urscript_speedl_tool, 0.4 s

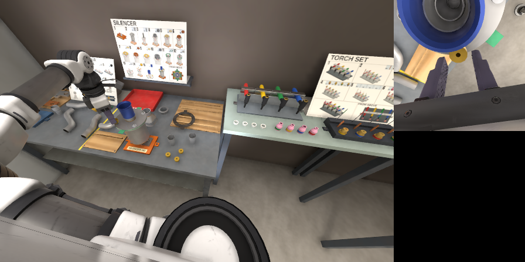R -358 389 416, -1 100 -1, 60 0 -80, 35. Base. Head 11 49. Camera 611, 0 75 66, 100 0 0

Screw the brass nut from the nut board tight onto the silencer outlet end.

speedl(in_tool([0.011, 0.003, 0.029, -0.01, 0.00, -1.11]), a=5)
rq_move(254)
set_base([0.000, 0.000, 0.000])
set_head([0.00, 0.00])
